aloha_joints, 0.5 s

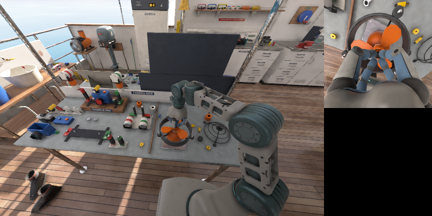R joints 63 -108 25 81 0 73 152, 440 156 185, 0 0 -100, -29 -96 0, 14, tips 0 -18 156, 16 0 157, 0 15 156, -16 0 156. Torso joints 581. Base. Head 9 45. Camera 21 176 735, 70 11 -71, 16 -99 0
[1.099, -1.883, 0.444, 1.418, -0.004, 1.278, 2.655, 0.09, 0.000, -0.018, 0.156, 0.016, 0.000, 0.157, 0.000, 0.015, 0.156, -0.016, 0.000, 0.156, 0.581, 0.000, 0.000, 0.000, 0.162, 0.785]

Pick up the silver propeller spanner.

[1.044, -1.825, 0.445, 1.328, -0.013, 1.369, 1.933, 0.19, 0.000, -0.026, 0.157, 0.025, 0.000, 0.157, 0.000, 0.025, 0.157, -0.025, 0.000, 0.157, 0.581, 0.000, 0.000, 0.000, 0.162, 0.785]
